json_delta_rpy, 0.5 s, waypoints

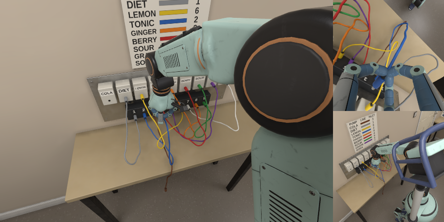R 470 85 1055, 7 -1 -100, -16 99 -2, 0, tips 0 -10 130, 3 1 131, -7 6 131. Base. Camera 53 187 1515, 69 -20 -69, -28 -96 0

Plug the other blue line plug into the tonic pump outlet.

{"arm": {"position": {"x": 92.1, "y": -17.5, "z": -20.6}, "rotation": {"roll": 0.9, "pitch": -0.6, "yaw": -5.1}, "grip": 0.10, "thumb": {"thumb_x": 0.0, "thumb_y": 16.7, "thumb_z": -13.0}, "index": {"index_x": -24.3, "index_y": -14.0, "index_z": -25.4}, "middle": {"middle_x": 19.4, "middle_y": -12.6, "middle_z": -21.4}}, "base": {"forward": -0.1, "left": -0.3, "turn_left": 0.0}}
